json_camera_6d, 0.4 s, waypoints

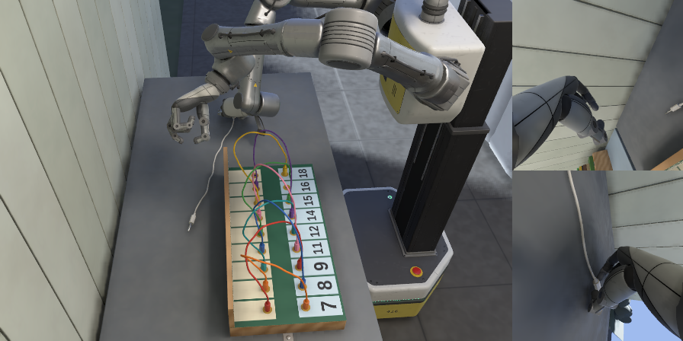R -76 -200 1686, 2 0 100, -100 -9 2, 11, tips 17 32 121, 18 70 123, 7 47 80, -11 43 71. L -166 -69 1164, -4 100 0, 100 4 3, 11, tips 17 -31 122, 18 -70 124, 7 -47 80, -11 -43 71. Base. Camera 1056, 0 -71 -71
{"right": {"position": [-0.076, -0.200, 1.686], "rotation": [-0.090, 0.996, 0.000, -0.996, -0.090, 0.023], "gripper": 0.011, "thumb": [0.017, 0.032, 0.121], "index": [0.018, 0.070, 0.123], "middle": [0.007, 0.047, 0.080], "ring": [-0.011, 0.043, 0.071]}, "left": {"position": [-0.166, -0.069, 1.164], "rotation": [-0.032, 0.003, 0.999, 0.999, 0.040, 0.032], "gripper": 0.011, "thumb": [0.017, -0.031, 0.122], "index": [0.018, -0.070, 0.124], "middle": [0.007, -0.047, 0.080], "ring": [-0.011, -0.043, 0.071]}, "base": [0.000, 0.000, 0.000]}

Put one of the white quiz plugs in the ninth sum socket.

{"right": {"position": [-0.076, -0.200, 1.687], "rotation": [-0.090, 0.996, -0.002, -0.996, -0.090, 0.023], "gripper": 0.005, "thumb": [0.017, 0.036, 0.123], "index": [0.018, 0.067, 0.124], "middle": [0.007, 0.047, 0.079], "ring": [-0.011, 0.044, 0.071]}, "left": {"position": [-0.166, -0.069, 1.164], "rotation": [-0.032, 0.003, 0.999, 0.999, 0.039, 0.032], "gripper": 0.011, "thumb": [0.017, -0.031, 0.122], "index": [0.017, -0.070, 0.124], "middle": [0.007, -0.047, 0.080], "ring": [-0.011, -0.043, 0.071]}, "base": [0.000, 0.000, 0.000]}
